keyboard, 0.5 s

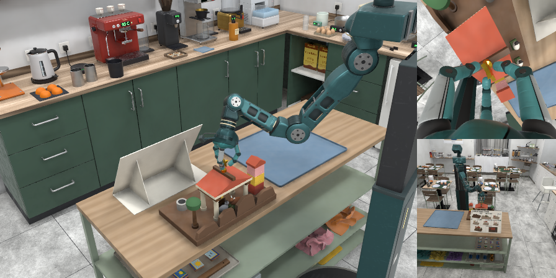R 25 868 1353, -7 100 7, 36 -4 93, 29, tips 0 -23 153, 20 12 153, -20 12 152. Base. Camera 1111, -2 49 87, 100 4 0

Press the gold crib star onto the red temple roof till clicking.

> r48 x1
